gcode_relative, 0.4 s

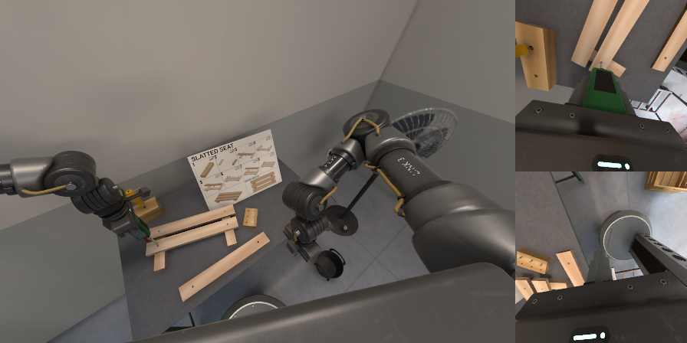R 297 -179 139, 0 0 -100, -91 -41 0, 0. L 440 344 198, 1 1 -100, -90 -43 -1, 42. Base. Camera 126 -15 769, 66 -12 -74, -17 -98 0

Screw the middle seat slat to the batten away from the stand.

T2 G91 G1 X-2.5 Y1.4 Z21.9 A0.0 B0.0 C0.0 S31.7
